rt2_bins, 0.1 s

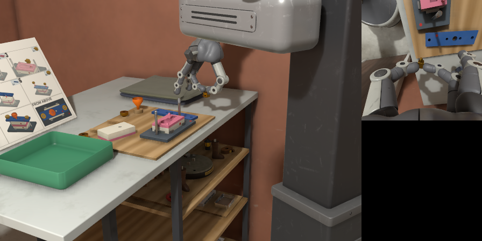R 579 -205 93, 1 0 -100, 96 28 1, 7, tips 0 -18 158, 30 96 176, 0 13 160, -30 95 176. Base. Camera -502 586 470, 79 -51 -33, -55 -84 -3

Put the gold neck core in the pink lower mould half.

0 127 139 137 130 128 132 255 128 128 128 128 128 128 128 128 128 128 128 128 128 128 128
